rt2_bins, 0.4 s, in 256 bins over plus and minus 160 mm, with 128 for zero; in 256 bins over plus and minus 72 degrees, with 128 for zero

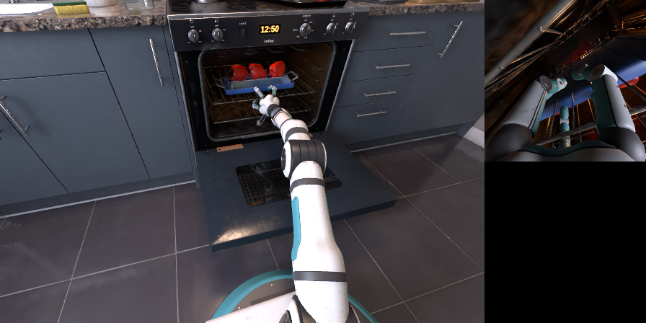R 999 -225 532, 100 -2 -8, 8 0 100, 69, tips 0 -10 146, 29 -9 147, 33 48 145, -37 47 145, -29 -9 147. Base. Head -16 41. Camera 23 162 1017, 72 -21 -66, -28 -96 0

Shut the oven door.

0 116 129 128 128 128 128 148 128 128 128 128 128 128 127 124 130 131 127 129 128 128 128 128 128 128 128 128
